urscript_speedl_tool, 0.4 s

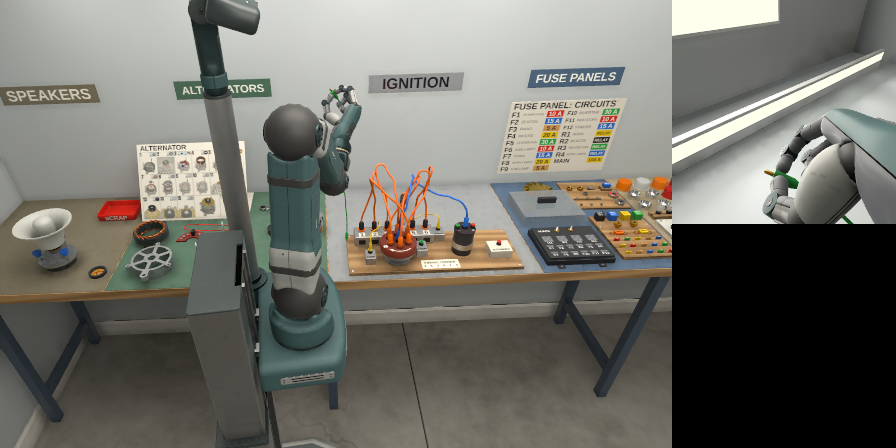R -16 406 1152, -42 -47 77, 85 -51 15, 0, tips 19 36 107, 21 55 108, 7 45 62. Base. Camera 1895, -1 58 81, 100 2 0

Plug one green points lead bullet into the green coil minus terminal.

speedl(in_tool([0.000, 0.000, 0.000, 0.00, 0.00, 0.00]), a=5)
rq_move(255)
set_thumb([0.000, 0.000, 0.000])
set_index([0.000, 0.000, 0.000])
set_middle([0.000, 0.000, 0.000])
set_base([0.048, -0.001, -0.156])
